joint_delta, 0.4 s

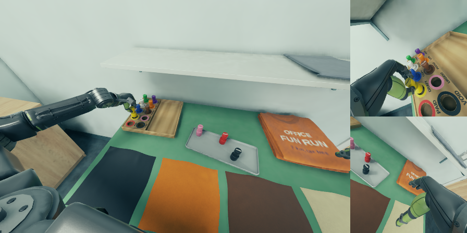R joints 30 126 -19 133 102 -47 34, 342 -358 224, 0 0 -100, 100 0 0, 96, tips 15 -12 123, 21 106 124, 4 106 125, -13 107 122, -28 104 102. L joints 71 81 -75 107 49 -48 51, 531 428 96, 24 3 -97, -96 -16 -25, 20, tips 15 -27 124, 24 -60 126, 6 -63 125, -10 -43 56, -22 -42 51. Torso joints 337. Base. Head 18 42. Camera 100 26 513, 71 23 -67, 31 -95 0

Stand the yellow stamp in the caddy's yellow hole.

L499502501499499498502485t502485496i498507498m500506498r500500500l501500500 B500500500
